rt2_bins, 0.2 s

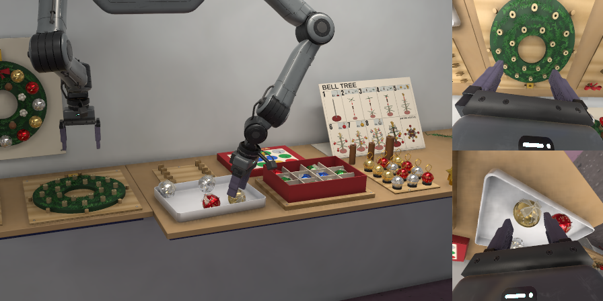R -48 -254 64, 16 23 -96, -82 58 0, 64. L 119 220 179, 0 0 -100, 0 100 0, 94. Base. Camera -1883 118 818, 93 -17 -32, -18 -98 0

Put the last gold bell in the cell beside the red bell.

0 130 130 119 128 128 128 83 128 128 128 128 128 128 0 128 128 128
